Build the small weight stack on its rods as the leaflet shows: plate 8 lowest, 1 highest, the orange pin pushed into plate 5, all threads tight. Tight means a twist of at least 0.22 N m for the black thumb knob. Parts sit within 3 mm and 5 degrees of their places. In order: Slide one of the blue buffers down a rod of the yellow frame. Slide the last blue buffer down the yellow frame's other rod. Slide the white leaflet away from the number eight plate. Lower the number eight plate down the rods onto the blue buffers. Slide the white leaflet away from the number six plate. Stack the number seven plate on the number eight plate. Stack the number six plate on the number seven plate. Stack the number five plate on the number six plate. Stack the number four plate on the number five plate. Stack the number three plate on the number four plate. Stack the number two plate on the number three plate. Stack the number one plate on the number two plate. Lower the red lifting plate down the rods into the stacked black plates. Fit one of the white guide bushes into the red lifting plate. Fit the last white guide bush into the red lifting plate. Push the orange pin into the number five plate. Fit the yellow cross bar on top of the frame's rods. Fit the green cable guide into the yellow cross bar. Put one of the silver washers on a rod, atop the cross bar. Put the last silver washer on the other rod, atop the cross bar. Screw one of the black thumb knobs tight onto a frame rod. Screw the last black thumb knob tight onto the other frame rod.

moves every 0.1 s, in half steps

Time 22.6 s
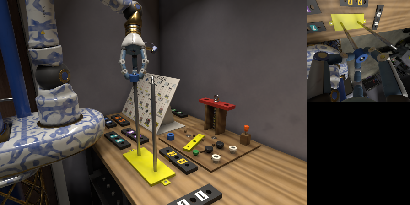C516 R481526423501589454503454411029t500480633i523509651m479508651e413440416

hold
hold
hold
R498514499
R498532499
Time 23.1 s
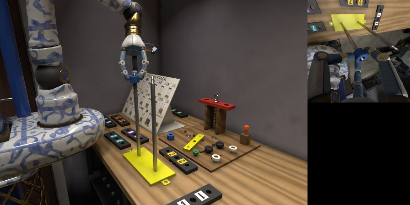C516 R481528423501589455503455411029t500480633i523509651m479508651e414440416

R500560500
R500586500
R500604500
R498612499501500498500
R498614499
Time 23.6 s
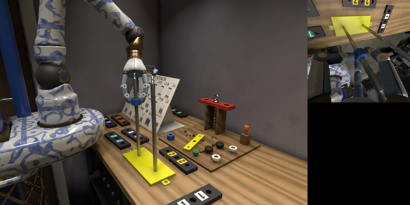C516 R481551423501589454503454411028t500480633i523509651m479508651e422441434

R500614500
R500614500
R498616499
R498612499
R498604499502498497500
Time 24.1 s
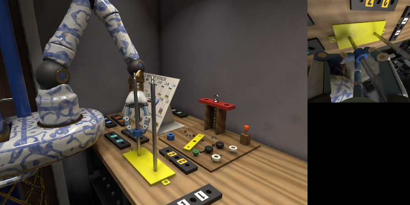C516 R481582423501589454503454411028t500480633i523509651m479508651e441455460

R500584500
R498568499
R498550499
R498538499
R500528500
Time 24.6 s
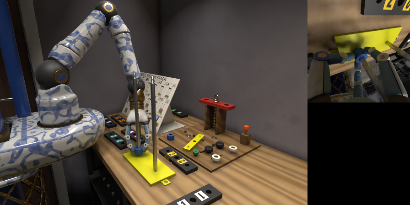C516 R481599423502589454503454411028t500480633i523509651m479508651e452469470

R500522500
hold
hold
hold
Ri509505501m490506501
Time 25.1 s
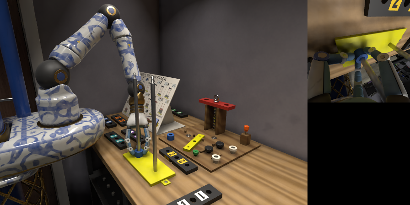C516 R481601423502589455503455411029t500480633i523509652m479509651e453471471

Ri509506500m491505500
Rm492505500
Ri506505498m494505498
R500500500i505505498m495505498
Ri505505498m495505498
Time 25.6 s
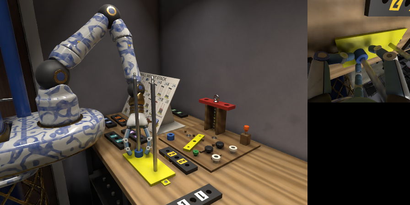C516 R481602423502589455503455411046t500480633i534518650m468517649e454471471

Ri505505498m494505498
Ri505504497m494505498
hold
Rm497502499
hold
hold
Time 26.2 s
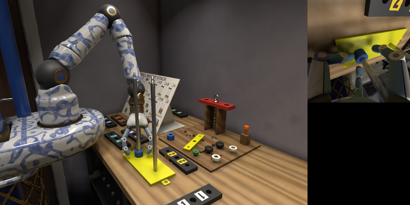C516 R481602423502589455503455411057t500480633i539522647m462522647e454471471

R501488510500498500500
R502472524500494500500
R504452544500480500500
R504438559499466502500
R505442557499460502500
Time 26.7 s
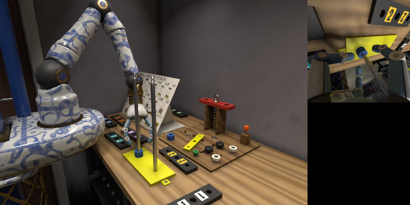C516 R482592431508589456516455412057t500480633i539522647m461522647e443463470

R508454545500460500500
R507470530500470500500
R505482519500480500500
hold
hold
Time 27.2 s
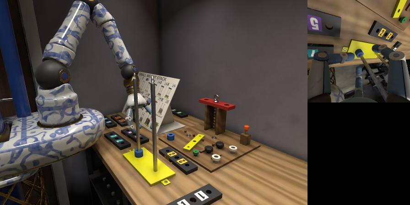C516 R483585439518589459536455418057t500480633i539522647m461522647e433457468

R500500500
hold
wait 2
Rt500472514i502502500m497501500
Rt500468514i507504500m493504500
Rt500469509i511507500m488507500
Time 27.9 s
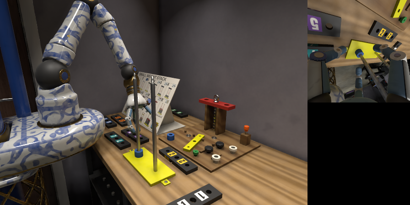C516 R483585439518589459536455418082t500453646i543525647m457525647e433457468

Rt500480502i514508500m486509500
Rt500482500i515509499m485509499
Rt500481499i516509499m485509499
Rt500480499i516509499m484509499
Rt500489501i510506500m490506500
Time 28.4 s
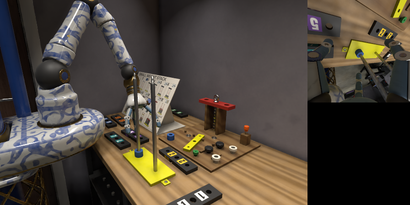C516 R483585439518589459536455418141t500421646i568539646m432539647e433457468

Rt500496501i506504500m494503500
Rt500498500
Rt500496499
Rt500498499
R500492500t500509500i494497500m505497500
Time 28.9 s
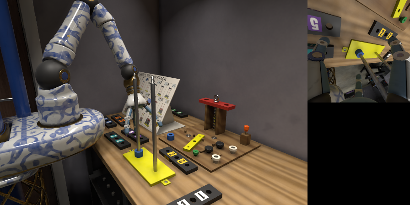C516 R483585439518589459536455418142t500418646i571541646m429541647e433457468

R500478500t500513500i490494500m510494500
R500452500t500512500i490494500m510494500e478466456
R500420500t500508500i490494500m509495500e461448425
R501396498t500506500i490494500m509495500e450442402
R500382500t500505500i490494500m510495500
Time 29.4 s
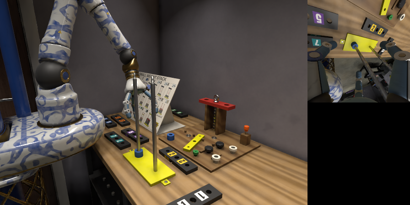C516 R483565439519590460536456418111t500435647i554531647m445532647e425447452

R500376500497500501500t500505500i490494500m509495500
R500372500t500506500i490494500m509494500
R501376498t500507500i490494500m510494500
R502378501t500508500i490494498m510494500
R501392498t500509500i490494493m510494495
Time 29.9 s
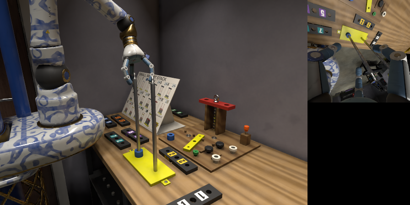C516 R483532439519590460536455418081t500445647i539522646m460523647e415440420

R500408500t500509500i490494490m510494491
R502432501t500508500i489494489m511494487
R502456501t500510494i490495492m510495490
R502476501t500512491i491495496m509495495
R500490500499500502500t500511488i492495498m509495498
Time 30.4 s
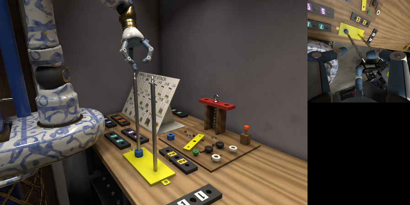C516 R483519439519589459536455419045t500463640i523513633m476514633e413440412

Rt500512491i495497499m505497499
Rt500509495i496498500m505497500
Rt500507498
Rt500505499
Rt500505500
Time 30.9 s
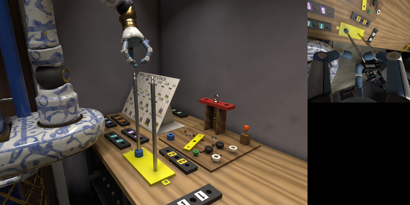C516 R483519439518589459537455419028t500475632i518510633m482510633e413440413

R502500501t500505500
Rt500503499i497498498m503498498
Rt500501500i499500500m500499500
Rt500501500i498499499m502499499
Ri501500501m499501501
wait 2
R501500503499496502500
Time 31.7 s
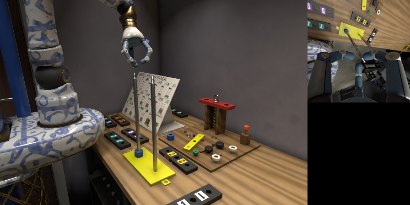C516 R484519439518589459537455419023t500480632i517510632m483510633e414440413

R502500504497490505500
R504500505497486510500
R506502506495480511500
R506504509496476514500
R506506509494472517500e501498529
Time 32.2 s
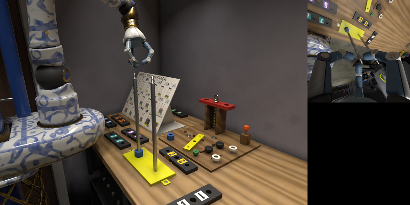C516 R485519441517589458552456427024t500480632i517510633m483510633e414440417

R508506510495466520500e502498536
R511510513495462523500e504500535
R512512514493458526500
R517516515494452529500
R518520516495448532500
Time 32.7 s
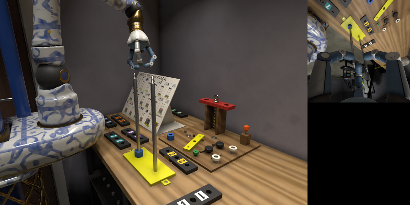C516 R488522444511590458583468455024t500480632i517509633m483510633e417440427

R518526516497446536500
R521530515499442537500e532508540
R526536516500438538500e536510536
R527540514504438540500e542514535
R527546514507434542500
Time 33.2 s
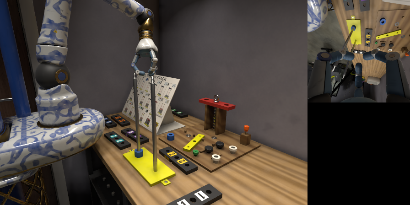C516 R493531449501592461600502507024t500480632i517509633m483510633e426443438

R528552512510432541500
R529554510514430539500
R530558509518430539500
R529562506523430540500
R530564504525430539500
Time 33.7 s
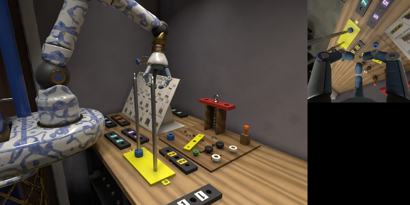C516 R500547452487594470569530566024t500480632i517510633m483510633e441449446

R528566503529430534500
R527568502533432530500
R523566500536436526500
R524562498538438523500
R524560498540440519500e557536476
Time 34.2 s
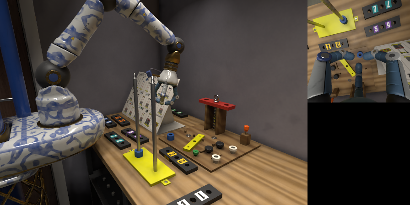C516 R507565453474595486509517598024t500480632i517510633m483510633e459459443

R523560497541442513500e552536476
R520556498541446509500e548534471
R518552497541452506500e544534466
R519548495540456503500e540534466
R516542496538460500500e534532467
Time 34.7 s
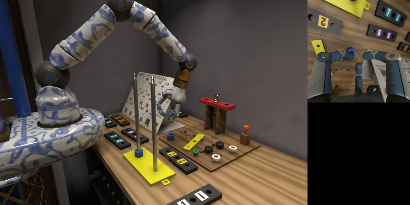C516 R512579453466594508462479590024t500480632i517510633m483510633e472469436

R515536495534464497500e530528467
R514532497531470495500e526526469
R514530497529474494500e521524469
R511524497525478494500e517520473
R509520496520482494500e514516478
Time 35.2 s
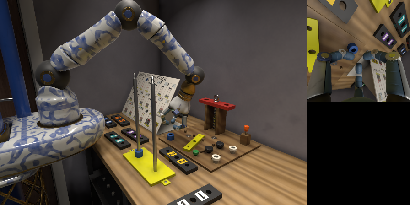C516 R516588453464590524439458567024t500480632i517510633m483510633e479477428

R507514497516486493500
R505510499512490496500
R503506499507494497500
hold
R500500500
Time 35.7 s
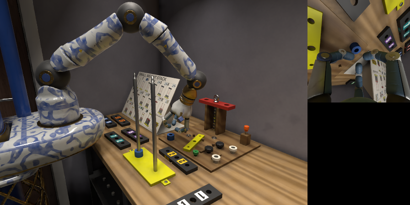C516 R517590453465589529432455558024t500480632i517510633m483510633e481479425

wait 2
Ri498499500m502499500
Ri503502504m497502504
Ri510506505m489506505
Ri511507505m489506505
Ri510506504m490505504
